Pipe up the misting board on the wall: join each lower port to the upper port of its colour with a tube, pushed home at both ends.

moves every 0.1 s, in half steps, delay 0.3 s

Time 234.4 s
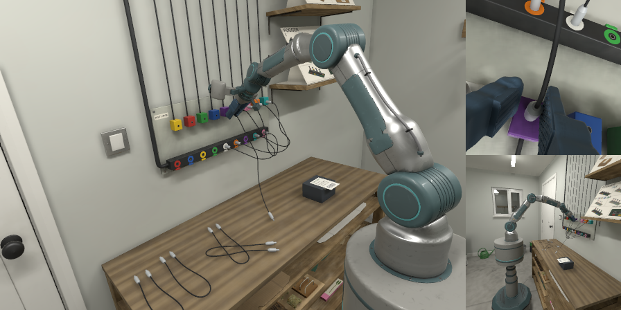C521 R488571560448569550430499429026e568505446

R514476479
R525462465
R539458450500500498526
R554474437498500496500
R563504426493500495500
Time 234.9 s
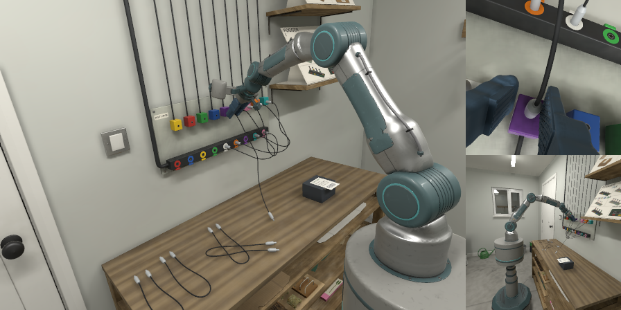C521 R490569558448569550430499428026e570502442

R565532421491500491500
R565552421489502491500
R565558421489502489500
R567558421489502489500
R567556419491500489500
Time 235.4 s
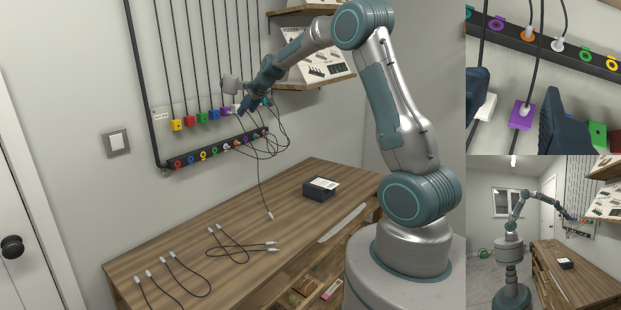C521 R505569541451573548430500429052e579492428

R565560421489500491500
R563564422489502491500
R559568426489502489500
R555574428489502489500
R550582435489502489500
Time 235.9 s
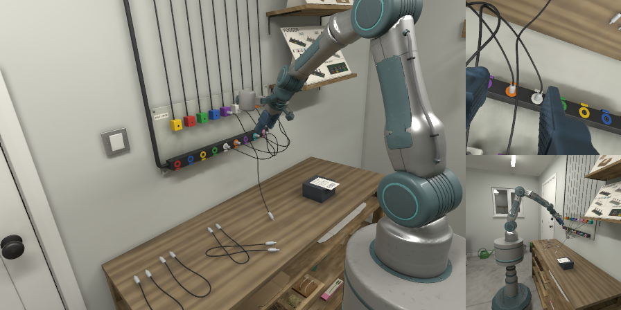C521 R521584521457580542429499429052e586488417

R546588439489502489500
R539594446489500489500
R532598453489502489500
R524604459489502489500
R519608466489502491500
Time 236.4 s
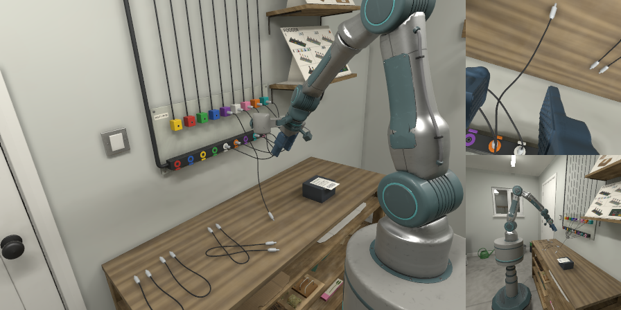C521 R534605505466587535428500431052e587488417

R513598473491500491500
R508574481493500493500
R505542487
R503518492
hold
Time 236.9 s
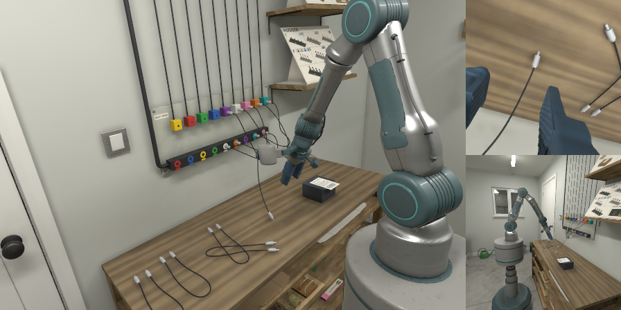C521 R539631497474592528427500431052e579493431

hold
hold
R502514498492504501478
R502534496482506500500
R502556498472508501500
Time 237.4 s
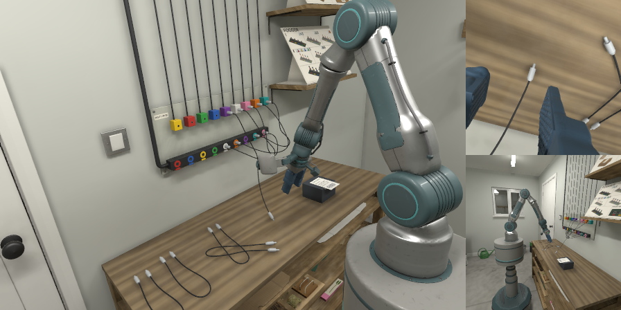C521 R540635496474593527427500431052e579494432

R500568498466510499500
R494576503463510493500
R487578511465508487500
R474578527468506481500
R464574542474504476500
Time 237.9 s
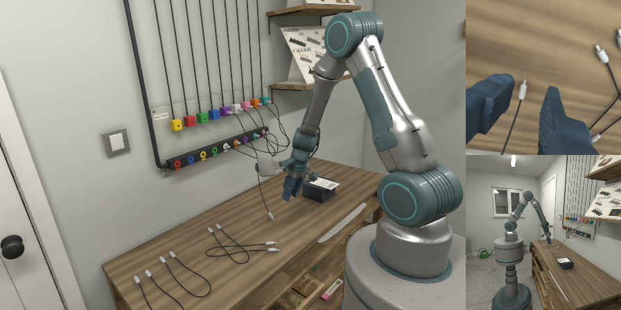C521 R539647496476597508423486438030e574504448

R453558555483502469500
R448538561493502465500
R446518561505504463500
R451508559513504465500
R462500546513504473500
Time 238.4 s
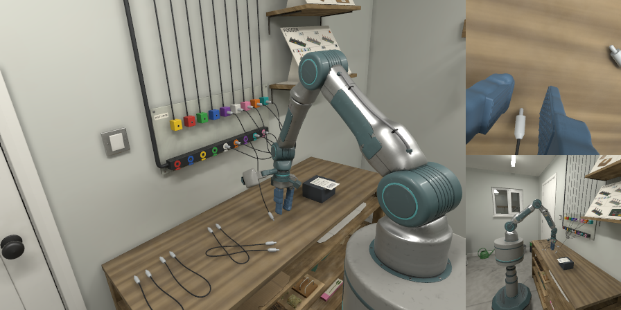C521 R531665506497599486418489444030e558527465

R473498533512502483500
R487496515509502491500
hold
hold
hold
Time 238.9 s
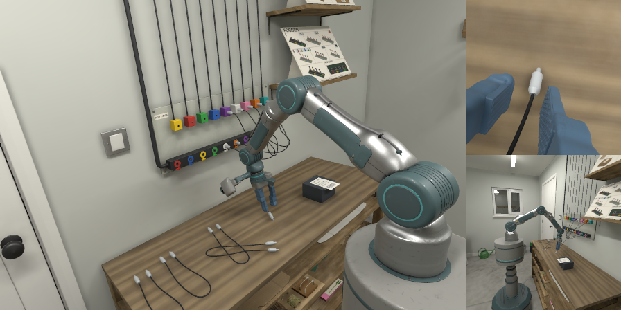C521 R521667518521597493416514447030e547538466

R504514500500500504500
R508528499503498506500
R512542497
R510540497504500504500
R506532497
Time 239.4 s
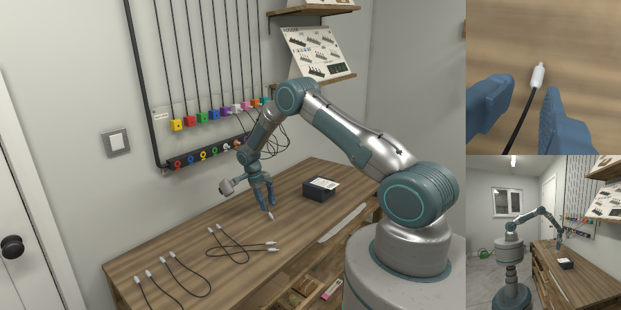C521 R521669519521598494416514448030e547539467

R504518498
hold
hold
hold
R500498498500500500470
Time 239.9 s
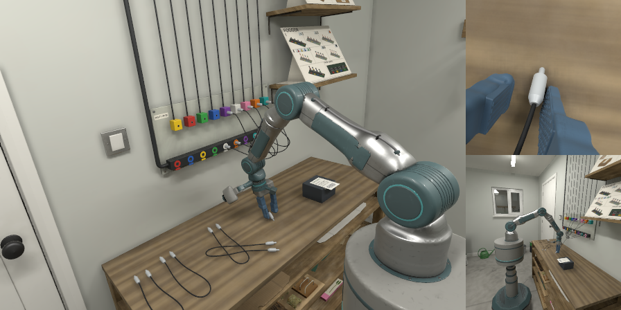C521 R523678519519598496416514448030e547543469

hold
hold
hold
hold
hold
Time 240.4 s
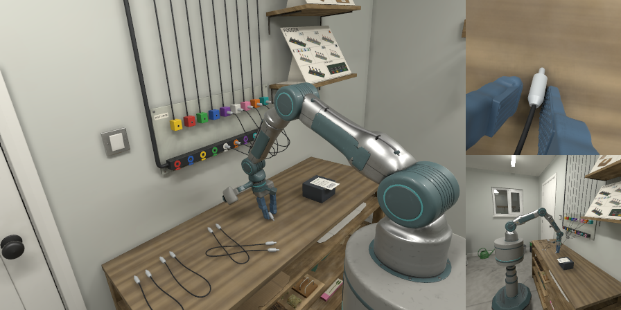C521 R523678519519598496416514448012e547543469

R500490498
R498476500
R496466502
R496462502
R498470500
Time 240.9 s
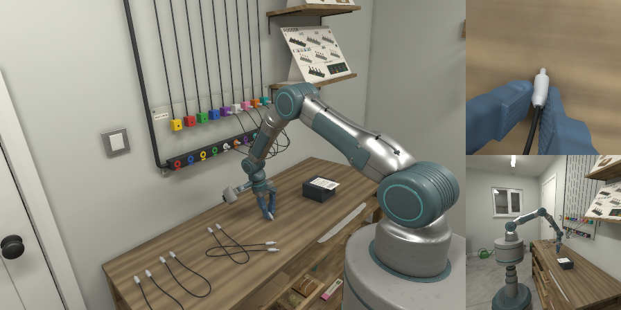C521 R523676519519598496416514448012e547542468

hold
hold
hold
hold
R510486495507498505500
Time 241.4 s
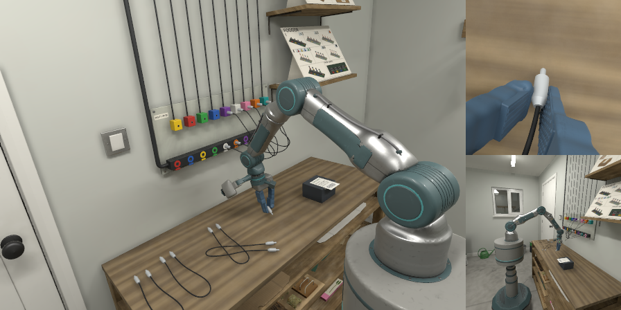C521 R522671519519598496416514448012e548539467

R519474492513498513500
R531458489522496520500
R539450486526496524500
R541444486529496525500
R539444486529496525500
